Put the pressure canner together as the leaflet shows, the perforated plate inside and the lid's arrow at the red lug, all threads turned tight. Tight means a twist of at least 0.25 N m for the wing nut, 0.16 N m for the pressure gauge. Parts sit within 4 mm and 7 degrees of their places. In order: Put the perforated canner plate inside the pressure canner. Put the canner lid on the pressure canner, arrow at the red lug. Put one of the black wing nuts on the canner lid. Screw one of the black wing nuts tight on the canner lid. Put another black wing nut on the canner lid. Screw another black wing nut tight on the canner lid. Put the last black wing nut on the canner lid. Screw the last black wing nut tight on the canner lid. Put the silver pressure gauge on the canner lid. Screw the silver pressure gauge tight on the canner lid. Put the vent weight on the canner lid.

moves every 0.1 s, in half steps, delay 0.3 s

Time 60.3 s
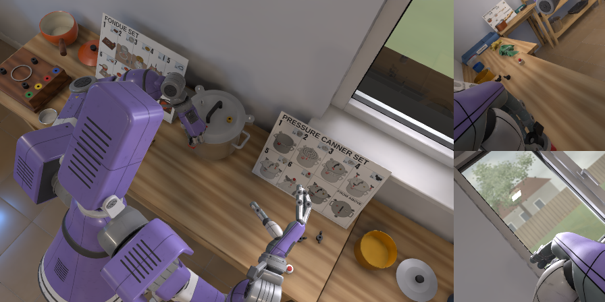C563 R540707321474507596593473526096t515488623i521606624m504606625r487607622e512783260 L484788404500600500446500584012t518467623i523438625m505441624r490458556e403753426

L506498498500570500500
L505498496500566500500t494474489i498518494m501507497
L503498495503562500500e552470493
L503498495503560500500t493474489i499519493m500505498e548454499
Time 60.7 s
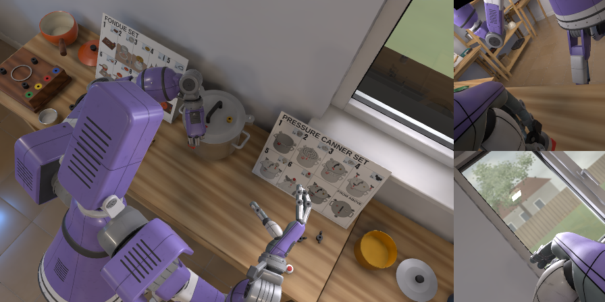C563 R541707321475507596593473527096t515488623i521606624m504606625r487607622e512783260 L484788404500600500495500600012t519467623i522437625m505444623r490457555e417750425

L501500494501554502500t492474489m500503498e541450500
L499500496500550500500t491476489i499518493e534456498
L499498496500546500500t490476490i499516495m500502499e530458496
L500500497501530502500m500501500
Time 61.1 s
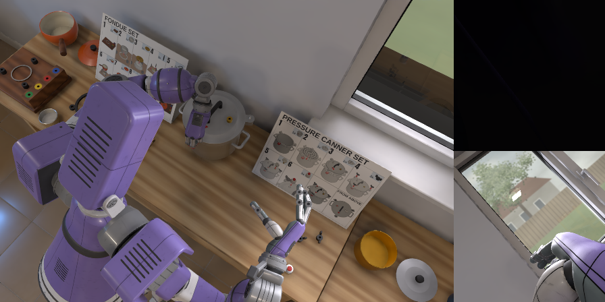C563 R541707322474507596593473527096t515488623i521606624m504606625r487607622e512784260 L485788404500600500536500593011t519467624i523436626m506445623r490457555e427743424

L499500498
Lt487476489m500501499
hold
Lt495483494i499512496
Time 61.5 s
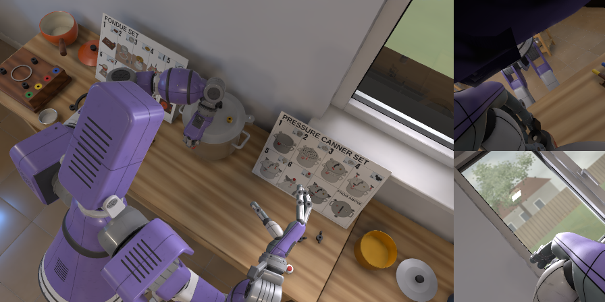C563 R541707321474507596593473527096t515488623i521606624m504606625r487607622e512783260 L485788403500600500557500582012t521467624i523436626m506445623r490457555e431738423

L499498498500496500500t496494498i500504499m500501500
L499498498500490500500t500501500i500499500m500500501
L499498498500492500500t499501500m500498500
Lt499501500i500498500m500497500
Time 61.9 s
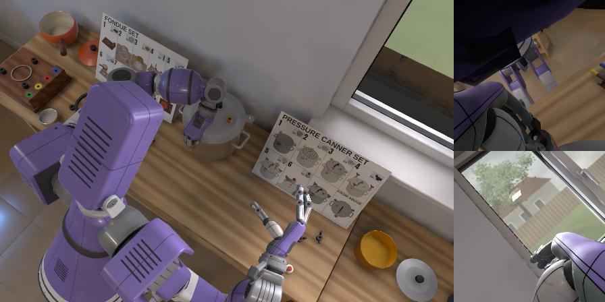C563 R541707321474507596593473527096t515488623i521606624m504606625r487607622e512783260 L485788403500600500557500582012t521468624i523436626m506445623r490457555e430738423

Lt499501500i500497500m500497500
Lt498505500i500494500m500492501r500501502
Lt496511500i500490499m500486501r500501505
Lt495510500i501494499m500487501r500503506
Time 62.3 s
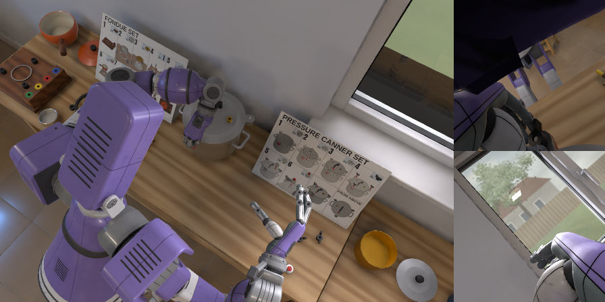C563 R541707321474507596593473527096t515488623i521606624m504606625r487607622e512783260 L485787403500600500553500585018t521471624i523434626m506442623r490457555e430738424

Lt496505500i501498500m500492501r500502506
L500494500t498500500r500501505
L500478500r500500504e497474505
L498456501502500496500t499499500e493456511
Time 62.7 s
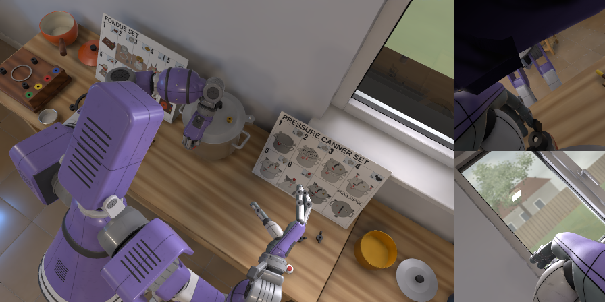C563 R541707321474507596593473527096t515488623i521606624m504606625r487607622e512783260 L485787403500600500553500585038t517480624i523426625m506429624r490459561e430738424

L497436500505500488500m500499500e479452515
L494424499507500474500e457458520
L492430499512500451500e421468527
L489442499517500436500e398484527
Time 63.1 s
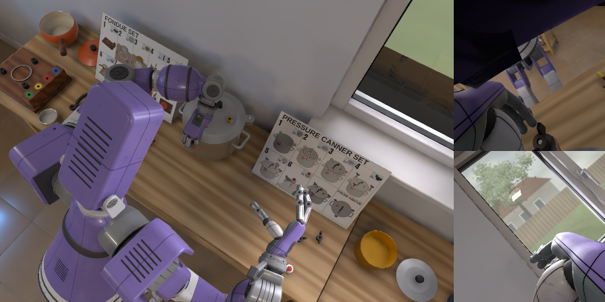C563 R541707321474507596593473527096t515488623i521606624m504606625r487607622e512784260 L485779403504600502553497585038t515480624i524426626m506427625r490460566e428731426

L490460498515500443500e407502520
L493476498509500461500
L499488498503500479500
hold
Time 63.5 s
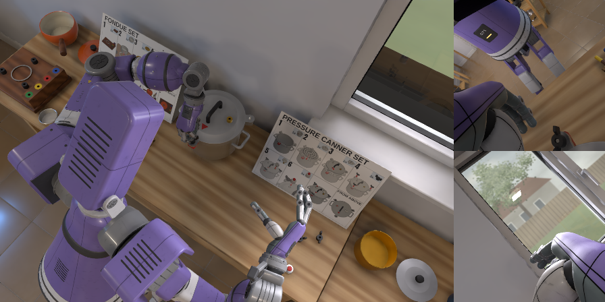C563 R540707321474507596592473527096t515488623i521606624m504606625r487607622e512784260 L484767403540591512547469583038t515480624i524426626m506427625r490460566e410727430

hold
hold
B500498499
B501494497
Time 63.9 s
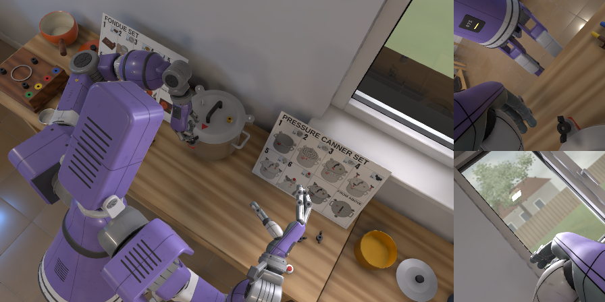C563 R541707321474507596593473527096t515488623i521606624m504606625r487607622e512784260 L484765403549586513544463582038t515480624i524426626m506427625r490460566e406728431

B503489493
B505483489
B507477485
B508472482
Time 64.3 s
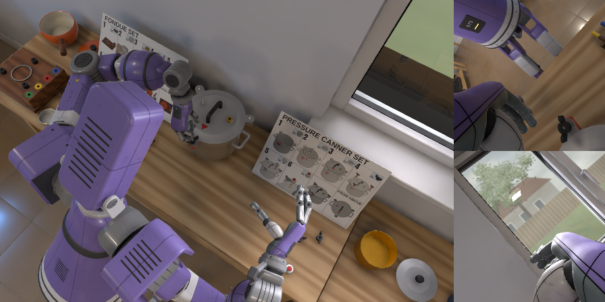C563 R541706320475507597593473526096t515488623i521606624m504606625r487607622e513783258 L486765402549586513544463582038t515480624i524426626m506427625r490460566e409728430

B508469481
B509466479
B510463477
B510463476
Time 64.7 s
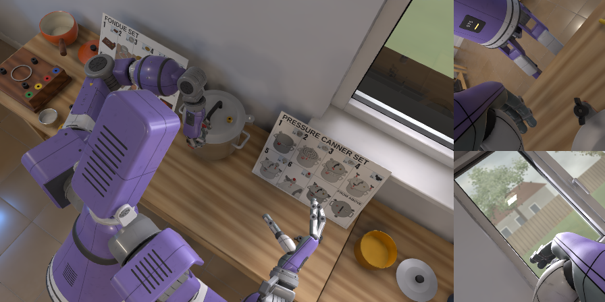C563 R553707308480507598594473521096t515488623i521606624m504606625r487607622e521783249 L501765393549587510548463580038t515480624i524426626m506427625r490460566e425728425

B510462476
B510462475
B510464477
B509466478
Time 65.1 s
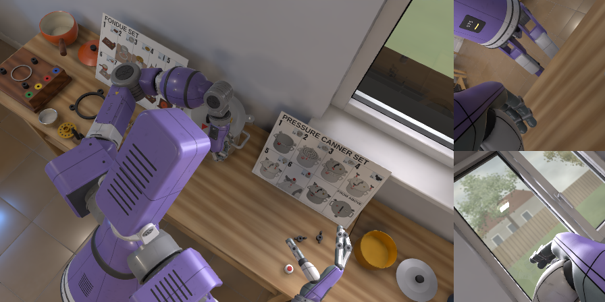C563 R564707293486507599595473516096t515488623i521606624m504606625r487607622e530783234 L518765381549587507553463577038t515480624i524426626m506427625r490460566e446728417

B509469480
B507473483
B506478486
B505483489
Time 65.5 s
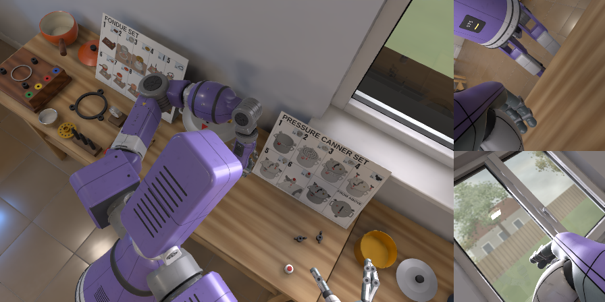C563 R576707277492507599596473509096t515488623i521606624m504606625r487607622e538783220 L536765367550587504558463573038t515480624i524426626m506427625r490460566e466728408

B503489493
B502495497
hold
hold
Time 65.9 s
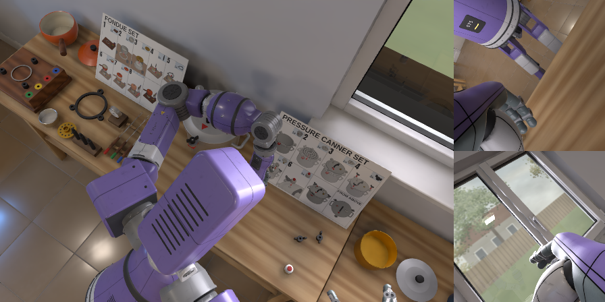C563 R583707266496507600596473506096t515488623i521606624m504606625r487607622e541783213 L546765358550587502561463571038t515480624i524426626m506427625r490460566e476728402

hold
hold
hold
hold
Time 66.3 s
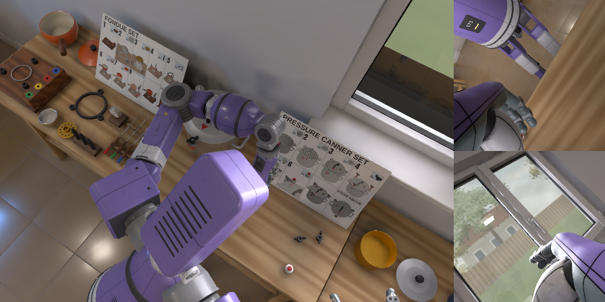C563 R583706266496507600596473506096t515488623i521606624m504606625r487607622e542783213 L546765358550587502561463570038t515480624i524426626m506427625r490460566e476728403

hold
L509510492496494501500i500501499
L520524481490486500500t500494499i499504499m500502499
L536544468482476491500t500498500i500502500m500502500
L548560458476468478500t500495500i500502500m500502500
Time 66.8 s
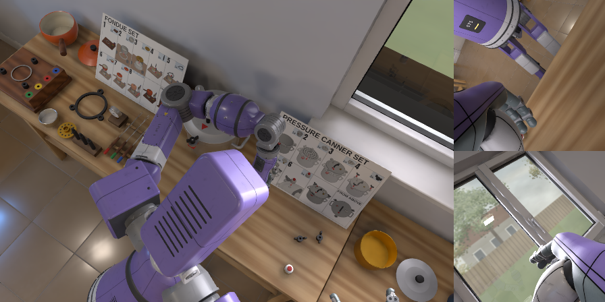C563 R583707266496507600596473505096t515488623i521606624m504606625r487607622e542783213 L546765358550587502561463571038t515480624i524426626m506427625r490460566e476728402

L556576446467464470500t501488498i500506499m500506499r500500497
L561584442459462466500t500499500i500501500m500500501r500500501
L565588441457462479500t500505501i500498501r500500501e496580480
L565590441456462497500i500496501e518574469
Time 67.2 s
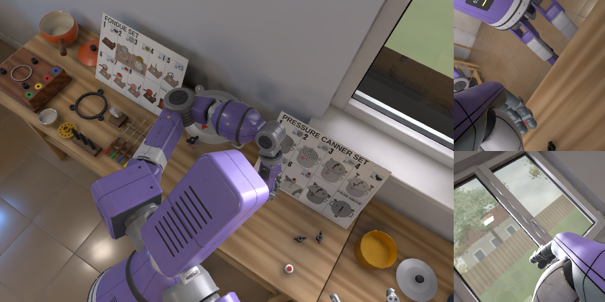C563 R583707266496507600596473505096t515488623i521606624m504606625r487607622e542783213 L555775350557582500543470585031t515475624i524430625m506429625r490460566e476739401

L565586444461462522500m500499500e551558458
L563584448468462542500
L563582450478464558500
L558580454487466566500
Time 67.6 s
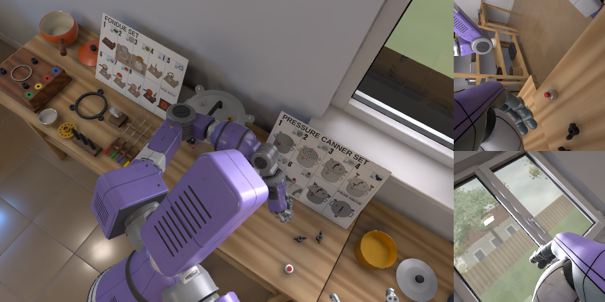C563 R583707266496507600596473505096t515488623i521606624m504606625r487607622e542783213 L570795337562578494512499599033t515477624i524429626m506429626r490460566e480754395

L552580462495468566500
L543576470504474561500
L527562480507482546500
L514540489506490529500
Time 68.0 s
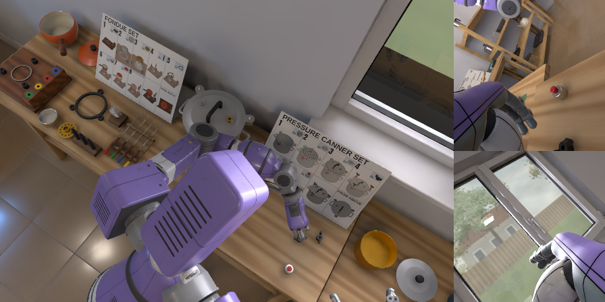C563 R583707266496507600596473505096t515488623i521606624m504606625r487607622e542783213 L580813327524597494485509598034t515477625i524429626m506428625r490460566e500758379

L506522498503496513500
hold
hold
L500500500502500499500
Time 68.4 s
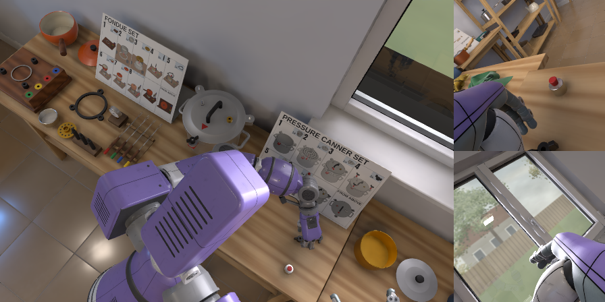C563 R583707266496507600596473505096t515488623i521606624m504606625r487607622e542783213 L583823325500600499475501597034t515477625i524429626m506428625r490460566e512758366

hold
hold
hold
hold
